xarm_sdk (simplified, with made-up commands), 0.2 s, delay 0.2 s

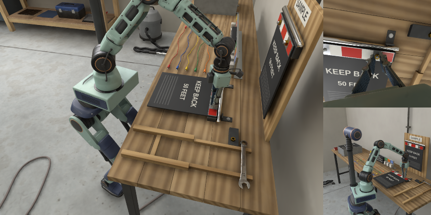R 543 120 56, 0 0 -100, 59 -81 0, 16. Base. Camera 696 -689 750, -35 65 -67, 89 46 -1
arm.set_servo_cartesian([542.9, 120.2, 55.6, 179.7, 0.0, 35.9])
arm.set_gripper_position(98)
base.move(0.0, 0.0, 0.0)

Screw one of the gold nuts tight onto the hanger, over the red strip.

arm.set_servo_cartesian([542.3, 119.2, 55.6, 179.6, 0.0, 10.0])
arm.set_gripper_position(163)
base.move(-0.2, 0.0, 0.0)
